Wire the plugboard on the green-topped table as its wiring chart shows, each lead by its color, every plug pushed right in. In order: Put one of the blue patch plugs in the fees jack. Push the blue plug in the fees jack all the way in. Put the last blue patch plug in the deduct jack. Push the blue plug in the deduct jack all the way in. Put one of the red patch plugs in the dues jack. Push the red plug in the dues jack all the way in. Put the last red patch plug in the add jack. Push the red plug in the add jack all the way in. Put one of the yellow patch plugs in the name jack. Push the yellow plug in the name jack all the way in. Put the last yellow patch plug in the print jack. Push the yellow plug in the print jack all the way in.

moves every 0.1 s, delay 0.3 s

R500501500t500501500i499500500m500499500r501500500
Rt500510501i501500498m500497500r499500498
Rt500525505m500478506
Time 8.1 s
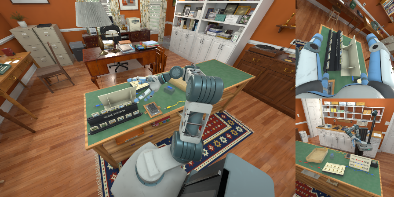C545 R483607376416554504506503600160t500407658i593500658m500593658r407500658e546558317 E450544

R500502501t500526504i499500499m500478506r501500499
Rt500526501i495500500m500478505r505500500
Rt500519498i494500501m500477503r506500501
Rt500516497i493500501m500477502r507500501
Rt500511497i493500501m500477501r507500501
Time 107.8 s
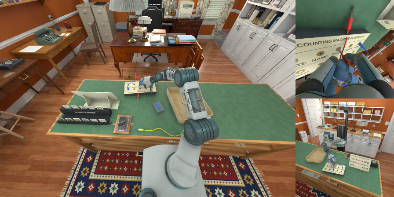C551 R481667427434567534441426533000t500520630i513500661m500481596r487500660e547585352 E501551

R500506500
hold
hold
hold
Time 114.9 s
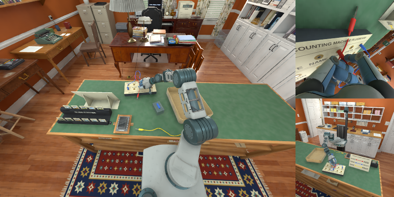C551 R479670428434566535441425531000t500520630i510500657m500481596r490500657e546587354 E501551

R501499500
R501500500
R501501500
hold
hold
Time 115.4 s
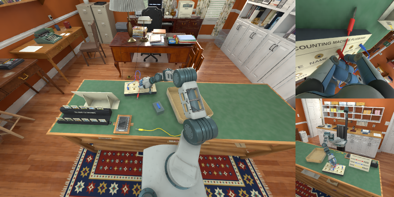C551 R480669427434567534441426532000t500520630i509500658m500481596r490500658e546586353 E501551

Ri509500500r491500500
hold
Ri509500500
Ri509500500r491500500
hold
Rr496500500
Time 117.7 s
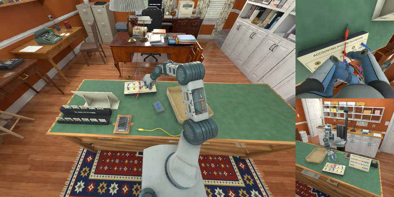C551 R489660417454585525448451570000t500520630i522500658m500481596r478500658e544572343 E501551

R482508492486525489500
R482508492488525489500
R482508491489526490500
R483509491490525490500
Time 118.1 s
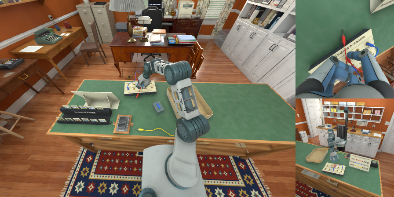C551 R483663414474595516471476593000t500520630i522500658m500481596r478500658e530573345 E501551

R486509492492522491500
R489510494494519492500
R494512499497512495500
R498514503499505498500
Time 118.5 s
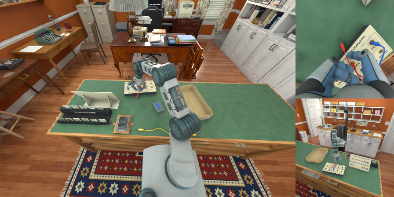C551 R475666410494600505509496600000t500520630i522500658m500481596r478500658e513580348 E501551

R501511504
hold
R500501500500500500500
hold
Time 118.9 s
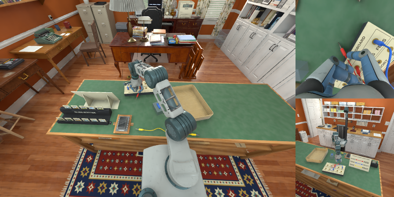C551 R473670409500600501523499597000t500520630i522500658m500481596r478500658e508583350 E501551

hold
R501505498502501503500
R501509495503503506500
R502511493504504507500
R501512492504505508500
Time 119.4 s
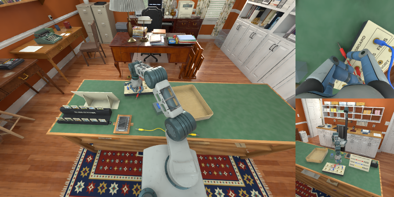C551 R473671410500600501524499597000t500520630i522500658m500481596r478500658e508584351 E501551

R500512491504505509500
R501512492504504509500
R501513496503503507500
R500514500502502505500
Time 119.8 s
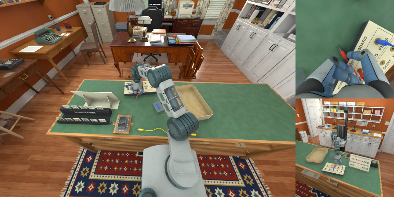C551 R473675408491599506529497596000t500520630i522500658m500481596r478500658e513580348 E501551

R500514503501501502500
R500511505
R500507504
hold
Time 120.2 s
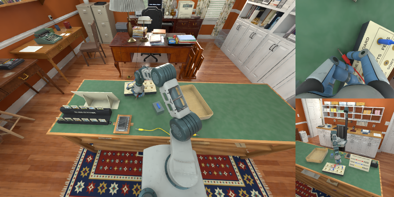C551 R473680406482598511534496594000t500520630i522500658m500481596r478500658e517578348 E501551

Rt500506494
Rt500510491
Rt500510490
Rt500514486
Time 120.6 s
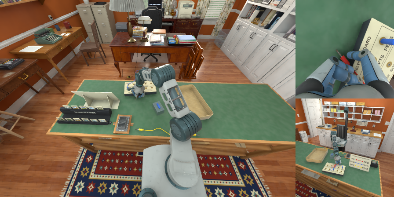C551 R473683407482598512534495594000t500520630i522500658m500481596r478500658e517580349 E501551

Rt500510490i491500500r509500500
Rt500509490m500495501
Rt500511487i491500500m500494500r509500500
Rt500508491i493500500r507500500
Rt500504495i491500499r510500499
Rt500503497i491500499m500494500
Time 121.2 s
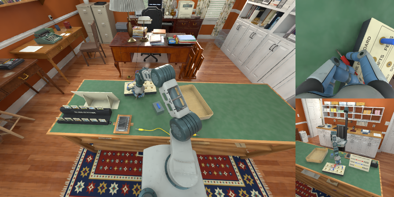C551 R473683407482598512534495594000t500523629i517500658m500483595r483500658e517580349 E501551

Rt500502497i489500497r512500497
Ri485500494m500494501r517500493
Ri482500490r518500490
Ri483500491m500495501r518500490
